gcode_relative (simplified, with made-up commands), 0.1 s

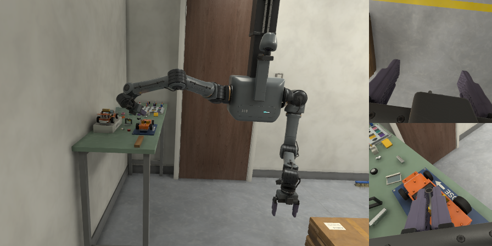R 24 -715 978, -78 39 -50, 47 88 -5, 10. L 451 107 583, 0 0 -100, 0 -100 0, 94. Base. Camera 1591 -397 1325, -97 -3 -25, -4 100 5

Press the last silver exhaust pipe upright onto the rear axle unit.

T1 G91 G1 X6.6 Y8.5 Z-1.9 A3.4 B4.5 C0.3 S0.3
